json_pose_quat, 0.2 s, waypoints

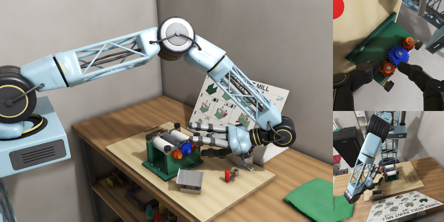R 630 -94 108, -70 63 -33, -56 -20 80, 33, tips 0 -29 176, 30 121 159, 0 27 178, -30 114 166. Base. Camera 84 -971 720, 39 83 -41, 89 -45 -6
{"arm": {"position": [0.630, -0.094, 0.108], "rotation": [0.083, 0.522, -0.628, -0.571], "gripper": 0.033, "thumb": [0.000, -0.029, 0.176], "index": [0.030, 0.121, 0.159], "middle": [0.000, 0.027, 0.178], "ring": [-0.030, 0.114, 0.166]}, "base": [0.000, 0.000, 0.000]}

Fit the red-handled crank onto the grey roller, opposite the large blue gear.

{"arm": {"position": [0.642, -0.110, 0.106], "rotation": [0.123, 0.616, -0.576, -0.524], "index": [0.030, 0.124, 0.157], "middle": [0.000, 0.028, 0.178], "ring": [-0.030, 0.120, 0.161]}}
